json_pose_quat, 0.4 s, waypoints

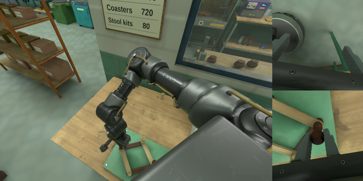R 359 -90 96, 0 0 -100, 86 51 0, 25. L 331 451 163, 0 0 -100, 99 13 0, 110. Base. Camera 118 -41 766, 59 -36 -72, -52 -85 0
{"right": {"position": [0.359, -0.090, 0.096], "rotation": [0.000, -0.496, -0.868, 0.002], "gripper": 0.025}, "left": {"position": [0.331, 0.451, 0.163], "rotation": [0.001, -0.661, -0.750, -0.001], "gripper": 0.110}, "base": [0.000, 0.000, 0.000]}

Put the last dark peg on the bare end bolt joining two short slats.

{"right": {"position": [0.359, -0.090, 0.094], "rotation": [0.001, -0.620, -0.784, 0.002], "gripper": 0.000}, "left": {"position": [0.331, 0.450, 0.163]}}
